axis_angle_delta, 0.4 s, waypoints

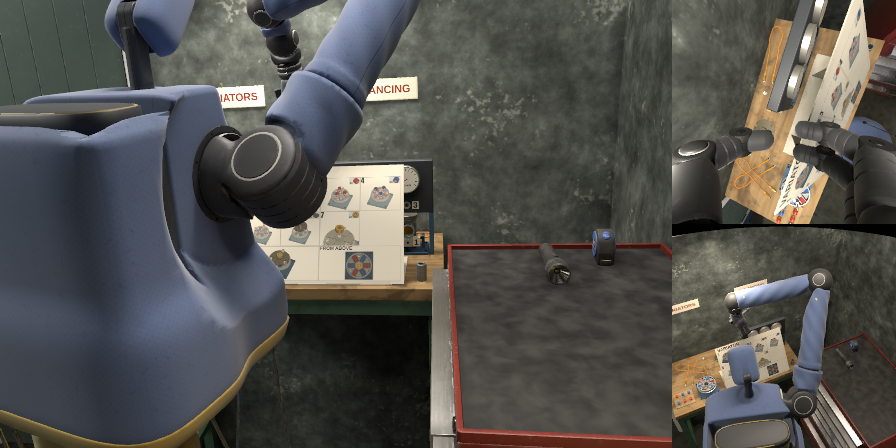R 632 25 328, 27 -4 -96, -82 -53 -21, 23, tips 0 -23 159, 15 22 160, -15 22 160. Base. Camera -693 -749 579, 84 45 -30, 45 -89 -7

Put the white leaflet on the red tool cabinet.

position: 0.1 -3.3 -1.7; rotation: 0.19 0.74 -0.65 20.8; gripper: 2.2; thumb: 0.0 -0.1 0.0; index: 0.0 0.0 0.0; middle: 0.0 0.0 0.0
